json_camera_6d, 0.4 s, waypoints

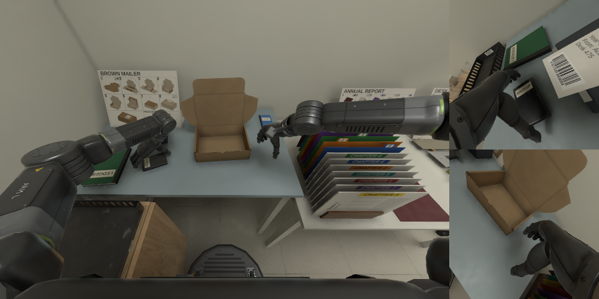R 170 -8 596, 3 70 71, -41 -64 65, 83, tips 15 -3 124, 21 96 126, 4 96 126, -13 96 122, -27 95 107. L -335 41 704, 0 66 75, 92 -29 26, 96, tips 15 27 115, 21 -121 115, 4 -121 116, -12 -121 113, -28 -118 92. Base. Head 0 49. Camera 586, 0 -66 -75
{"right": {"position": [0.170, -0.008, 0.596], "rotation": [-0.912, 0.311, -0.268, -0.410, -0.642, 0.648], "gripper": 0.083, "thumb": [0.015, -0.003, 0.124], "index": [0.021, 0.096, 0.126], "middle": [0.004, 0.096, 0.126], "ring": [-0.013, 0.096, 0.122], "little": [-0.027, 0.095, 0.107]}, "left": {"position": [-0.335, 0.041, 0.704], "rotation": [-0.393, -0.695, 0.603, 0.920, -0.295, 0.260], "gripper": 0.096, "thumb": [0.015, 0.027, 0.115], "index": [0.021, -0.121, 0.115], "middle": [0.004, -0.121, 0.116], "ring": [-0.012, -0.121, 0.113], "little": [-0.028, -0.118, 0.092]}, "base": [0.000, 0.000, 0.000], "head": [0.001, 0.851]}

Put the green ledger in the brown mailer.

{"right": {"position": [0.170, -0.008, 0.596], "rotation": [-0.912, 0.312, -0.268, -0.410, -0.641, 0.649], "gripper": 0.083, "thumb": [0.015, -0.003, 0.124], "index": [0.021, 0.096, 0.126], "middle": [0.004, 0.096, 0.126], "ring": [-0.013, 0.097, 0.122], "little": [-0.028, 0.097, 0.106]}, "left": {"position": [-0.335, 0.052, 0.716], "rotation": [-0.391, -0.696, 0.602, 0.920, -0.294, 0.259], "gripper": 0.095, "thumb": [0.015, 0.027, 0.115], "index": [0.021, -0.120, 0.116], "middle": [0.004, -0.121, 0.116], "ring": [-0.012, -0.121, 0.113], "little": [-0.028, -0.118, 0.091]}, "base": [0.000, 0.000, 0.000], "head": [0.002, 0.850]}
